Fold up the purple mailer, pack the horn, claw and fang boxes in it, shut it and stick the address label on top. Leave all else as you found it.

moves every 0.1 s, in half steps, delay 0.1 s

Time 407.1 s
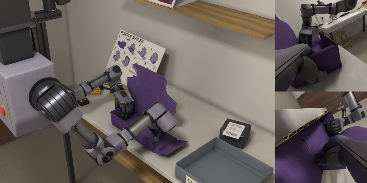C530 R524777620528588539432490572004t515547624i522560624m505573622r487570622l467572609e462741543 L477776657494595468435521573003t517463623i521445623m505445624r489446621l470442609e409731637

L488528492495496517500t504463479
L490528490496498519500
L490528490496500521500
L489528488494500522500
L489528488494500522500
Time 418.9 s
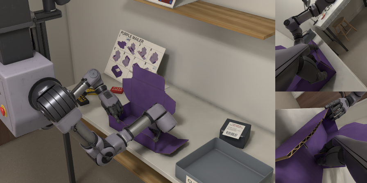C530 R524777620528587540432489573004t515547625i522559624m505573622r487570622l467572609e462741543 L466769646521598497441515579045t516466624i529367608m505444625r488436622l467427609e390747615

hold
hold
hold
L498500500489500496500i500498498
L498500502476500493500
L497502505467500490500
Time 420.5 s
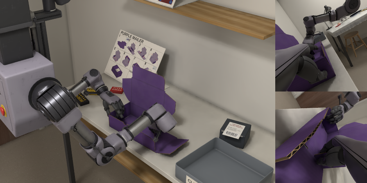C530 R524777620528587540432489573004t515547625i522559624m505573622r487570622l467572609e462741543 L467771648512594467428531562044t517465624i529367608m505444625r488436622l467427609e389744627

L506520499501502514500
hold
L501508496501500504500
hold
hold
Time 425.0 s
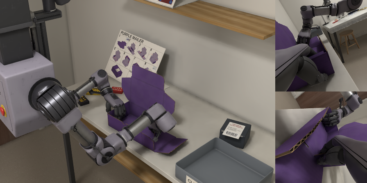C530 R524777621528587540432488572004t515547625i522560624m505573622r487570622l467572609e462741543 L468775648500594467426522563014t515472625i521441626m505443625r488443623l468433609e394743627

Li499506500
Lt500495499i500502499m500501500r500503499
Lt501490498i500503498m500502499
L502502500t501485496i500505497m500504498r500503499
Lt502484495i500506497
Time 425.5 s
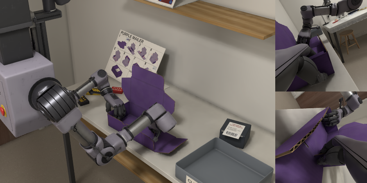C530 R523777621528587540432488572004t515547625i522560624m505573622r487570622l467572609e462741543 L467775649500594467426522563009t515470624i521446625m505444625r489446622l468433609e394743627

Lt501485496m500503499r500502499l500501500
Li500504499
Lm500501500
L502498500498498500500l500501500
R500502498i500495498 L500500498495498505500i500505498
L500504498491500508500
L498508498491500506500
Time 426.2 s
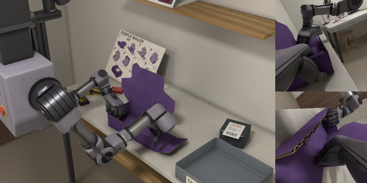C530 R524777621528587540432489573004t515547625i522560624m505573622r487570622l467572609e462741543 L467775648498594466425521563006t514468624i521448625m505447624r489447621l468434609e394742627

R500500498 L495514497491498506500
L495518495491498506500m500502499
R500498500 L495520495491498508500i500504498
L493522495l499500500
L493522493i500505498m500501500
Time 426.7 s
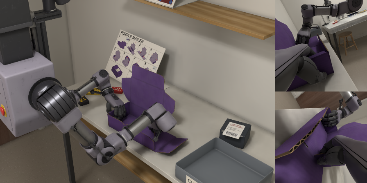C530 R524776621528588540432489573004t515547625i522560624m505573622r487570622l467572609e462741543 L467776648496593464425521563005t514468624i521447624m505447624r489447621l468434609e395742628

L493522493
L493522493489498508500
hold
hold
hold
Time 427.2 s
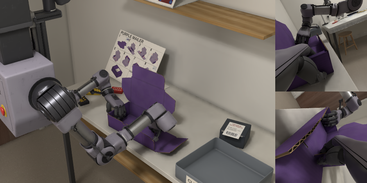C530 R524776621528587540432489573004t515547625i522560624m505573622r487570622l467572609e462741543 L467776649496593465425521563005t515467624i521447625m505446624r489447621l468434609e395742628

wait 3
L494524493t502485495i499507497m500502499
L494528493t502484495
L493532493
L493532493
L493532493
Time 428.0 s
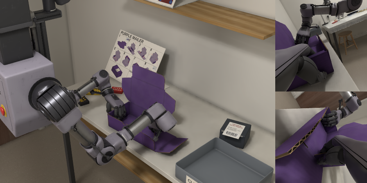C530 R524776621528587540432489573004t515547625i522560624m505573622r487570622l467572609e462741543 L467776649497594465426521564005t516467624i521447625m505447624r489447621l468434609e395742628

L492534491
hold
hold
L492532491
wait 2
R499500496 L494532493
L497532495 B499498502
R503500495500502500500 L499532496488498511500 B498496505
R505500495500504500500 L504532497486500511500 B497494509
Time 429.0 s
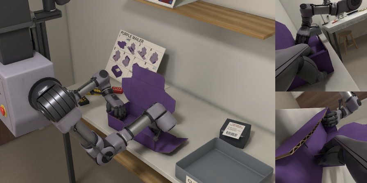C530 R524776621528587540432489572004t515547625i522560624m505573622r487570622l467572609e462741543 L467776649497594466426521564004t516467624i521447625m505446624r489446621l468434609e395742628

R507500494500506500500 L506532499486502511500 B496492511
R507500496500506500500 L506532501488502511500 B495490513
R509502494500506500500 L509532502488502511500 B494488515
R509502494500506500500 L513532502486504511500 B493487517
R511502494500506500500 L513532503486504511500 B493486518
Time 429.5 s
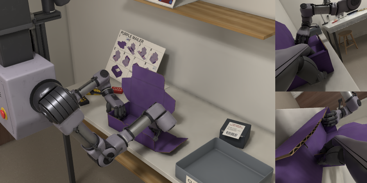C530 R524776621528587540432488573004t515547625i522560624m505573622r487570622l467572609e463741541 L467776649497594466426521564004t516466624i521447625m505446624r489446621l468434609e397739625

R511502494498506500500 L513532503488504511500 B493486518
R511500492498508500500 L513532503488504511500 B493486519
R509500494500508500500 L513532502486504511500 B493486519
R509502494500508500500 L513532502486504511500 B493486519
R511502494500506500500 L513532502486504511500 B493486518
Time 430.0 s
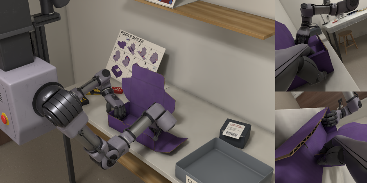C530 R524776621528588539432489573004t515547625i522560624m505573622r487570622l467572609e466741537 L467776649497594466426521564004t516466624i521447625m505446624r489446621l468434609e401733622

R509502494500506500500 L508532500486502511500 B494488516
R507502494500506500500 L506532499488502511500 B495489514
R507502494 L504532499488502511500 B495490512
R505502495500504500500 L504532497486500511500 B496492510
R503500495 L501532494 B497495507
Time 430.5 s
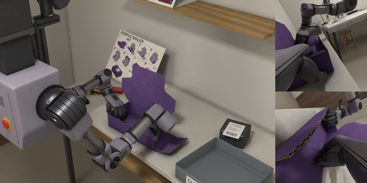C530 R524776621528588540432489573004t515547625i522561624m505573622r487570622l467572609e469741534 L467776649497594466426521564004t517466624i521447625m505446624r489446621l468434609e405726620

R499502496 L496532491486498511500 B499497505
hold
R499502496
hold
hold
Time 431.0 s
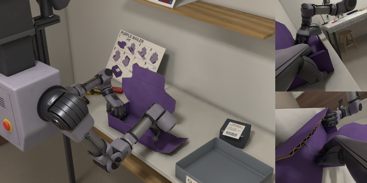C530 R524776621528587540432489572004t515547625i522560624m505573622r487570622l467572609e470741533 L468776649497594466426521564004t517466624i521447625m505446624r489446621l468433609e406723620

Rt501504499i500497499 Lt500493498i500504499m500501500r500501500
Rt499500500i500499500 Lt499500500i500501500m500501500r500501500
Rt500499500i500501500m500501500r500501500l500501500 Lt500501500i500499500m500499500r500499500l500499500
hold
Rt501500500i500501500m500501500r500501500l500501500 Lt500500499i500498500m500498500r500497500l500498500
Lm500498500l500498500
Rm500499500r500499500l500499500 Lt500504500i501495500m500495500r499493501l499494500
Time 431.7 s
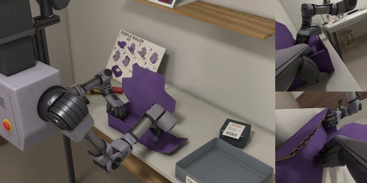C530 R524776621528588540432489572007t514545625i522562624m505574622r487571622l466573609e470741533 L468777649498594466426521564009t517469624i521445625m505445625r489446621l468432609e406724620

Ri500499500m500498500r500498500l500498500 Lt499509500i501488500m500489500r499485501l498492500
Rm500497500r500497500l501497500 Lt498514501i501485501m500486500r498479501l498491500
Ri500498500m500497500r500497500 Lt498517501i501486501m500485501r498476500l497485499
Rt500501499m500497500r500497500l501497500 L494504493500500500500t497508502i500500501m500499501r500499501l499496500
Rr500497500 Lt498508502i500504500r501508501
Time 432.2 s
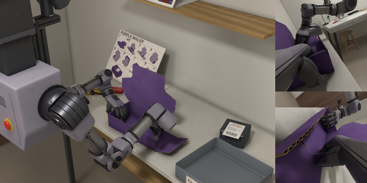C530 R525775622528587540432489572006t515545625i522561625m505570622r487567622l467570609e470741533 L468777649499594466426522563031t516474623i523428626m505428625r486422621l464416609e404727618

Rm500498500r500497500 Lt497509502l501503501
Ri500499500m500497500l500499500 L497504495491502504500t497510502l501505500
Lt497510502l501505500
Rm500497500 L497508495495500503500l501505500
Rm500497500 Ll501503500
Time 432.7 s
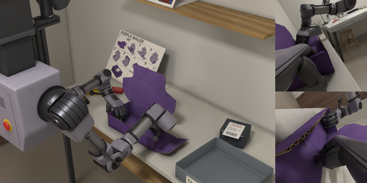C530 R524776621528588540432489572004t515545625i522560625m505567622r488565622l467569609e470741533 L468776648500595468426522564028t514477624i522433626m505433625r487432622l466423609e405726619

Rl500499500 Ll501503500
Rt500502500m500497500l500498500
R500492498r500498500 L495504497502500500500t499512501i500495500m500495500r500496500l499497500
R500472498t500499500i500503500m500502500r500502500l499503500 L497494496510500500500t499517500i501492500m500492500r499492500l499493500
R500452498t501491499i501508500m500509501r499506499l499506500 L502490498516500499500t499521499i501490500m500489500r499490500l499493500
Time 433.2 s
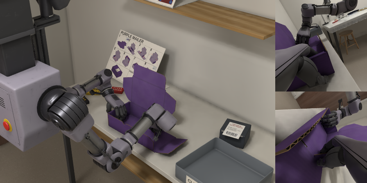C530 R524776621528588540432489572002t515544625i522560625m505563622r488565623l468567609e470741533 L468776648499594467426521563032t514479625i522432626m505432625r487432622l466426609e405725619

R498440498t501481498i501512501m500513503l498511500 L511492504520500498500t500516499i501489500m500489500r499489500l498491500
R494434493t500477499i501513501m500514503r499510499l498511500 L517500511520502496500t501505500i501489500m500489500r499489500l498490499
R486426480t500478500i501513501m500513502r499511500l498508500 L519502512518502496500t501502500i501489500m500489500r499489500l498490498
R481428467501504506500t500485501i501510500m500510501r499510500l499507500 L518502511516500499500i501492500m500491500r499491500l498493498
R477438456503514516500i500505499r500505500l499503500 L520502510518500498500t501500500l499497499
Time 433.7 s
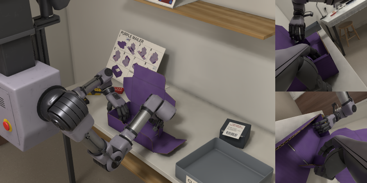C530 R522760619528587540432489572042t515521624i523576626m505580625r487576622l465581610e470741534 L471775650501598482427513567069t514499624i524414626m505414626r486414622l463411608e406727614

R476458450504524528500i500501500m500501500r500501500 L520502510518500496500t501499500
R478480451506532540500i500499500m500499500l500498500 L518504511518500496500t500498500l500501501
R481496455509538543500m500498500l500498500 L514510507516500499500t500498500
R482502453509540545500m500497500l501497500 L509516504510500500500l501502501
R482504453509540545500m500497500 L504522501506500499500
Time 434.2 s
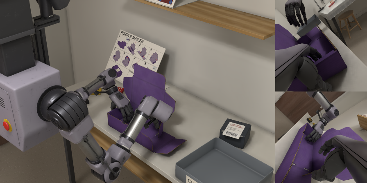C530 R516750607514591539456470585055t515513625i524581626m505584626r486581622l464583610e468746521 L476776654503600497426504568073t515498624i524410626m505409625r485409622l462408608e410727611

R482504453510540547500m500497500 L502524502
R485504456509536543500 L500526500
R486504460507530535500 L498526498
R490504471505522525500
R495502485503512514500
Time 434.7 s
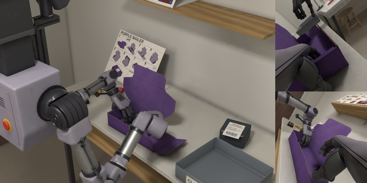C530 R511750596493589545500455589053t515513625i524580625m505581626r486581622l465581610e464750499 L477778654504600499427504568073t516498624i524409626m505409625r485409622l463410609e410726611

R499500496
Lt498499500
Lm500500501
Lt497499500
hold
R502500498 Li500501499
hold
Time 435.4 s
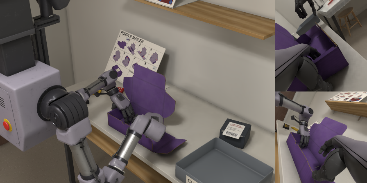C530 R510750594490588547507454588053t515513625i524580625m505581626r486581622l465581610e463750496 L477778654504600499427504568073t516498624i525409626m505409625r485409622l463410609e410727611

Li500501500
Lt496498501
hold
R500502498
R492520502500504500500 Lt496498500m500500502
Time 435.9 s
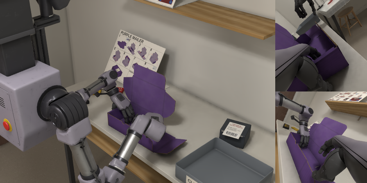C530 R510750594490588547507454588053t515513625i524580625m505581626r486581622l465581610e463750496 L477778654504600500427503568073t516498625i525409625m505409625r485409622l463410609e410727611

R485542505500508500500
R487568509 Lt498498500i500503501m500501501r500502500l500502501
R498582511 L495526497500500502500t499494500i500506500m500502500r500505500l501505501
R514576520504492497500 Lr501507500l501506501
R526560527509482494500 Lm500503500l501503500
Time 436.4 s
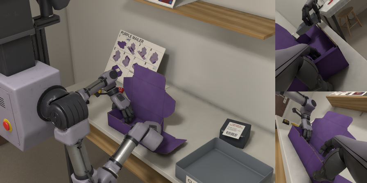C530 R509765597492588547510454588053t515513625i524580625m505581626r486581622l465581610e455751498 L477778654504600500427503568073t516498625i524410625m505410625r486412622l464415610e410727611

R535532542511462494500 Lt499493501i499507501r500504500l500500499
R534510556510446498500 Lt499494501i499506501l500499498
R523496571504440507500 Lt499495500
R504498579495440515500 Lt499496500i500505501
R477502576489446518500t498501499 L493526497t498497500m500501501
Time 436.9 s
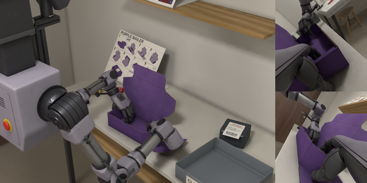C530 R515771613468584543472448581053t516512625i524580625m505581626r486581622l465579610e480742519 L477778654504600500427503568072t517498624i524410625m505411625r486417622l465418609e410727611

R455504570486452519500t498502499 Li500504500
R433508550486462519500t500501500m500499500r500500499 Lt498498500
R419508533487468517500t501505500i500497500m500498500r500500499l499506499
R419508514489476515500t502507500i500496500r500499500l499502499 Lt497499500
R441504502492484510500t501508499m500499499r500499501l499503500
